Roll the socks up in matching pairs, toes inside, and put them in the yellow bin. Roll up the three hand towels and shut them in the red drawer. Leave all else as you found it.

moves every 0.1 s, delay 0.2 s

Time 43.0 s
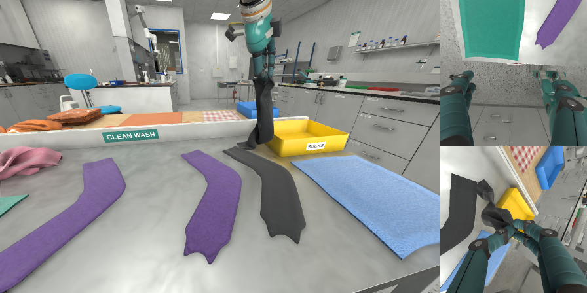C525 R532500368534574558537433564000t500494646i512507647m488506647e575450297 L389501250500600500598500521126t500575645i512426647m488426647e369453180 E488525

R506518483495498502500
R505517483495497503500
R505515483495497503500
R505516483495497503500
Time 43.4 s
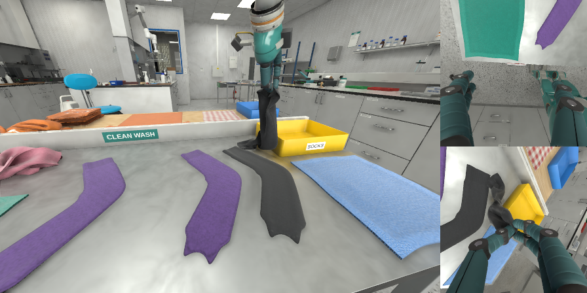C525 R534507360529579554537439570000t500494646i512507647m488506647e583451296 L389501250500600500598500521126t500575645i512426647m488426647e369454180 E488525

R505516483495498503500
R505516483495498502500
R504517483495497502500
R504516483495497502500
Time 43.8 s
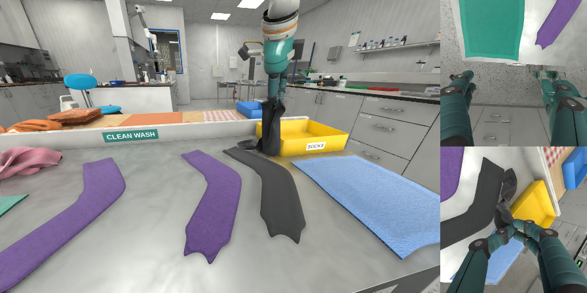C525 R536513353524584549537445575000t500494646i512507647m488506647e590454294 L389501251500600500598500521126t500575645i512426647m488426647e369454180 E488525

R504516483495498502500
R502516484495498502500
R501517483495498502500e507503497
R500516482495498502500e506502497
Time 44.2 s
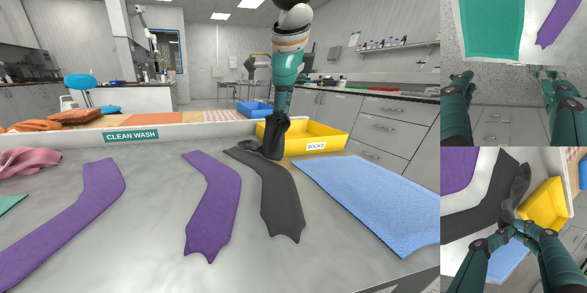C525 R538522344519588543535453581000t500494646i512507647m488506647e595456292 L389501250500600500598500521126t500575645i512426647m488426647e369454180 E488525

R499516483495498502500
R498517482494497502500
R498516482495497502500
R497515482495498502500
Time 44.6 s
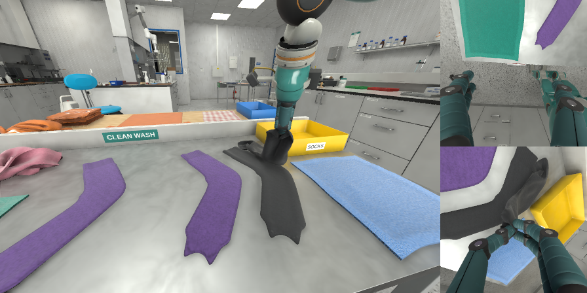C525 R538529336515592537534460585000t500494646i512507647m488506647e597458291 L389501251500600500598500521126t500575645i512426647m488426647e369453180 E488525

R496516482495498502500
R496516482495498502500
R496516482495498502500
R496515482495498502500
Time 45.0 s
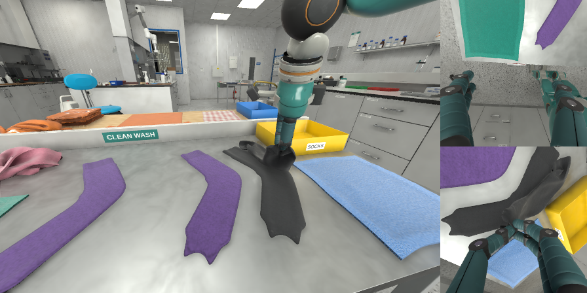C525 R536536328511594531532467589000t500494646i512506647m488506647e599462291 L389501250500600500598500521126t500575645i512426647m488426647e369453180 E488525

R496515481495498502500
R496515481495498502500
R496515482495498502500
R496515482495498502500e499505501
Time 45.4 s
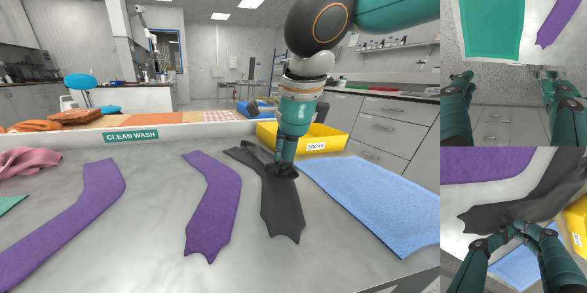C525 R535543320508597524530475592000t500494646i512506647m488506647e600465291 L389501251500600500598500521126t500575645i512426647m488426647e369453180 E488525

R495514481495499501500
R495514481495499501500
R495514481495499502500
R495514481495499502500
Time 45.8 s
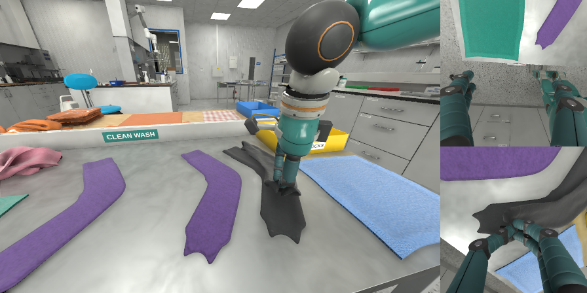C525 R532549311505598517528483594000t500494646i512506647m488506647e600468291 L389501250500600500598500521126t500575645i512426647m488426647e369454180 E488525

R494513482496499501500
R495510485496499501500
R496507489497499501500
hold
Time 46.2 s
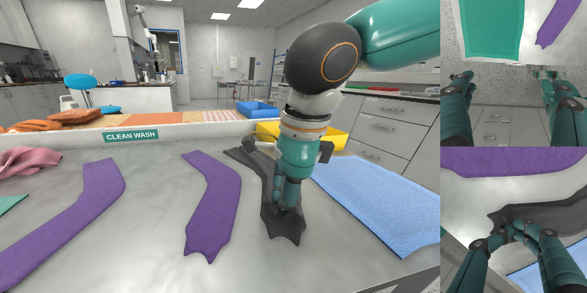C525 R530554304503599511527489596000t500494646i512506647m488506647e599472291 L389501251500600500598500521126t500575645i512426647m488426647e369454180 E488525

hold
R500500500
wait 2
E498510
E495535
E492565
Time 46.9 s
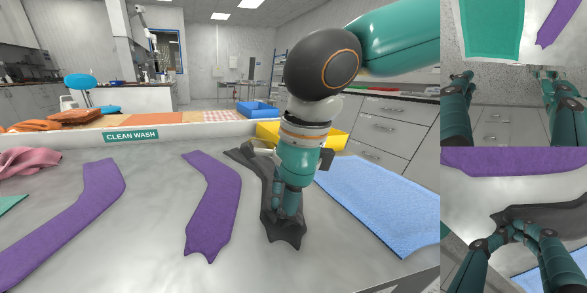C525 R529556301502600508526492596000t500494646i512506647m488506647e598474291 L389501251500600500598500521126t500575645i512426647m488426647e369454180 E488525

E490585
E490584
E493562
hold
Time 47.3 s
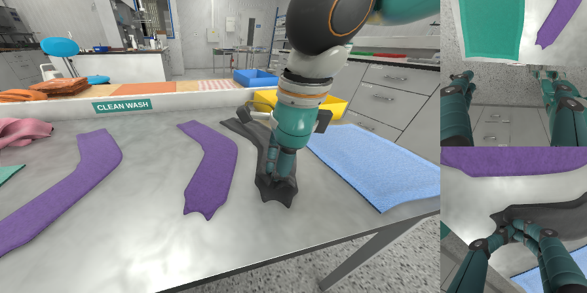C537 R527551303502600508524492597000t500494646i512506647m488506647e597469295 L389496249500600500597500524126t500575645i512426647m488426647e370449178 E486538

hold
hold
hold
hold
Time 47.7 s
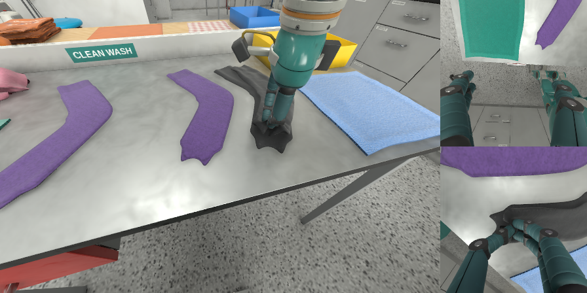C549 R526547306502600508522492597000t500494646i512506647m488506647e595464300 L388491249500600500597500526126t500575645i512426647m488426647e371444177 E485550

hold
R501495506502500500500
R503488513503501499500
R503480521505501499500
R504475526507502498500
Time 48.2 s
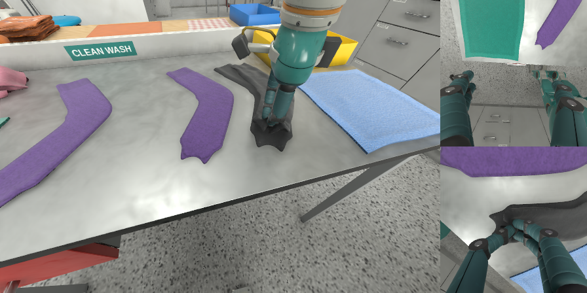C550 R526546307502600509522491597000t500494646i512506647m488506647e595463300 L388491249500600500597500526126t500575645i512426647m488426647e371444177 E485550

R503474527507502498500
R502473527507502498500e498482500
R501472527507502498500e496482500
R500472527508503498500e495484501
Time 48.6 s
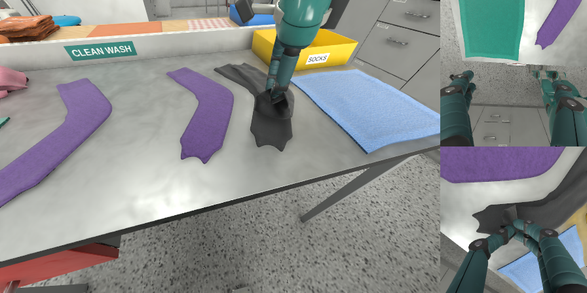C550 R527536318504598518524481595000t500494646i512506647m488506647e596458300 L388491249500600500597500526126t500575645i512426647m488426647e371444177 E485550

R500473527508503497500
R499472527507503497500
R498470526507503498500
R499472526508504498500
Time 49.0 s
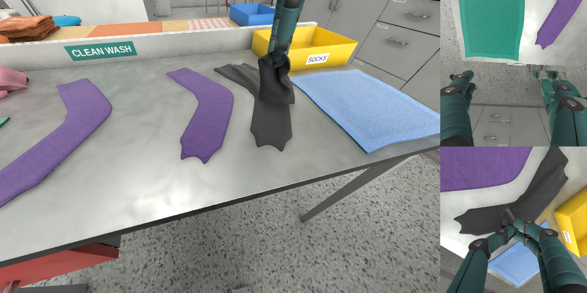C550 R528524330509595529527470592000t500494646i512506647m488506647e594451300 L388491249500600500597500526126t500575645i512426647m488426647e371444177 E485550

R498472526508504497500
R496471526508503497500
R495471525507503498500
R495471524507503498500
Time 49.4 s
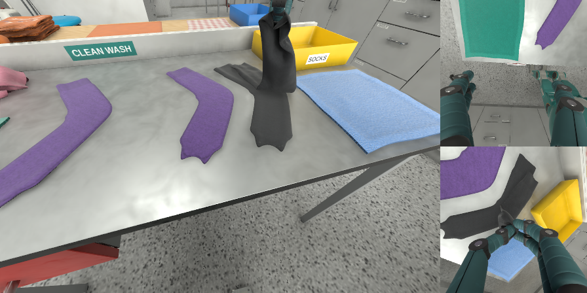C550 R527511342514591539530459586000t500494646i512506647m488506647e590446301 L388491249500600500597500526126t500575645i512426647m488426647e371444177 E485550

R494469524508504497500e483485501
R492468523508504496500
R491466522508504496500
R490467522508504496500
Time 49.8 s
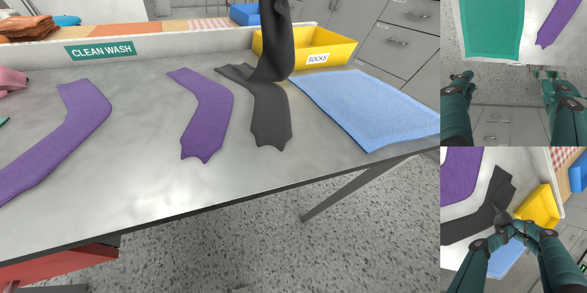C550 R525500352518587546532450581000t500494646i512506647m488506647e584441302 L388491249500600500597500526126t500575645i512426647m488426647e371444177 E485550

R489464522509504496500
R488465521509504496500
R487467520508504496500
R487470520508503496500
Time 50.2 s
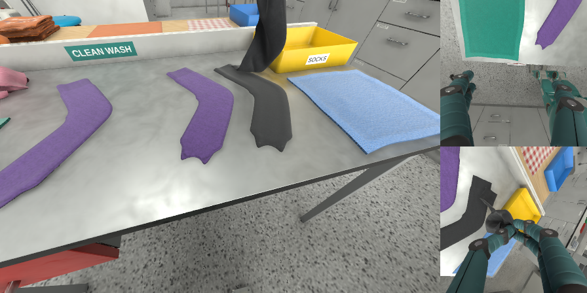C550 R521485362526579555534439572000t500494646i512506647m488506647e574436302 L388491249500600500597500526126t500575645i512426647m488426647e371444177 E485550

R486475520508503496500e470490498
R484480519508504496500
R478484517509503496500
R473488514508501496500
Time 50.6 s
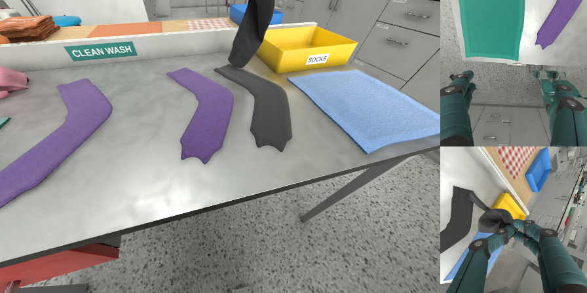C550 R515470373535569563533428561000t500494646i512506647m488506647e561431302 L388491249500600500597500526126t500575645i512426647m488426647e371444177 E485550

R474494510506500496500
R479497506505500497500
R488498503
R496499500
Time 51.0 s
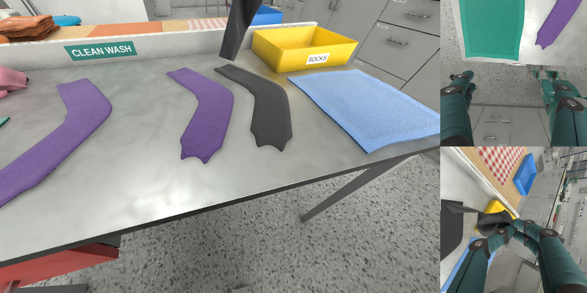C550 R505464379541560569531420552000t500494646i512506647m488506647e545432300 L388491249500600500597500526126t500575645i512426647m488426647e371444177 E485550

hold
R500501500
hold
R499503500
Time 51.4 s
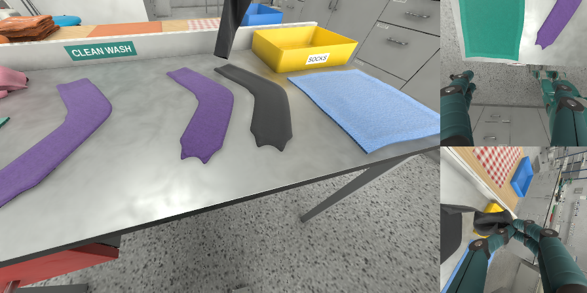C550 R502463380541558570530418549000t500494646i512506647m488506647e541433300 L388491249500600500597500526126t500575645i512426647m488426647e371444177 E485550

R498508500
R498514500
R499519499
R503521498498500501500
